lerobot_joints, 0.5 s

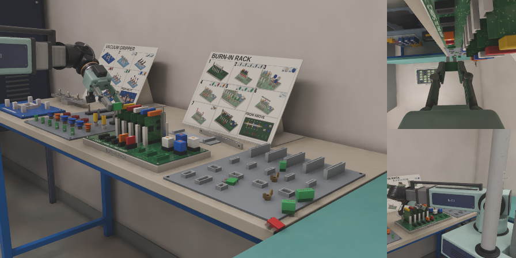R joints -22 85 51 52 -52 -105 -71, 568 24 137, 0 -82 -57, 100 -3 3, 28. Torso joints 679. Base. Camera -149 -1077 390, 67 70 -25, 73 -69 0
{"j1.pos": -22.1, "j2.pos": 85.2, "j3.pos": 50.9, "j4.pos": 51.8, "j5.pos": -52.1, "j6.pos": -105.4, "j7.pos": -70.6, "grip.pos": 29, "t1.pos": 679.2, "forward.pos": 0.0, "left.pos": 0.0, "turn_left.pos": 0.0}

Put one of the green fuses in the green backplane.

{"j1.pos": -22.6, "j2.pos": 78.3, "j3.pos": 54.7, "j4.pos": 55.6, "j5.pos": -50.5, "j6.pos": -101.2, "j7.pos": -67.1, "grip.pos": 0, "t1.pos": 679.3, "forward.pos": -0.2, "left.pos": 0.0, "turn_left.pos": 0.0}
